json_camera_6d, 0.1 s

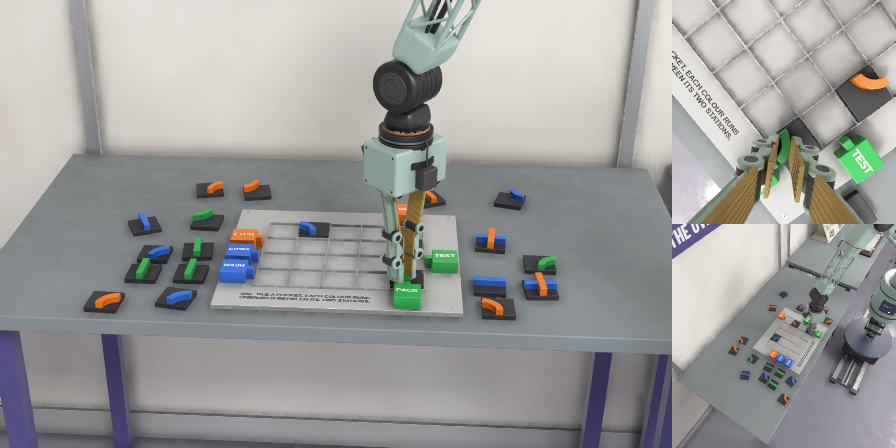R 114 75 1795, 0 89 45, 76 -30 58, 16. Base. Camera 926, 0 -89 -45
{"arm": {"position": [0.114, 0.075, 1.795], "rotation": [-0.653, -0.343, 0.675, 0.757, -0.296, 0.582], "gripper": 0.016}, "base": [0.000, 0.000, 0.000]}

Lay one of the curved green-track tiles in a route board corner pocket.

{"arm": {"position": [0.114, 0.076, 1.796], "rotation": [-0.653, -0.343, 0.675, 0.757, -0.296, 0.582], "gripper": 0.031}, "base": [0.000, 0.000, 0.000]}
